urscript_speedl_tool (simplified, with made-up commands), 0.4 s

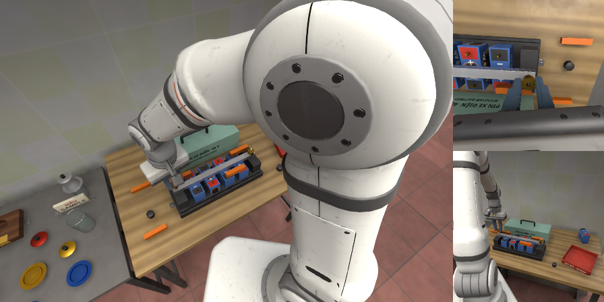R -151 535 295, 0 100 1, -78 1 -62, 21. Base. Head 8 53. Camera 1410, 0 79 61, 100 0 0

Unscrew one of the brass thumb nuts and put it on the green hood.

speedl(in_tool([-0.001, 0.000, -0.108, 0.00, 0.00, 0.00]), a=5)
rq_move(254)
set_base([0.000, 0.000, 0.000])
set_head([0.00, 0.00])
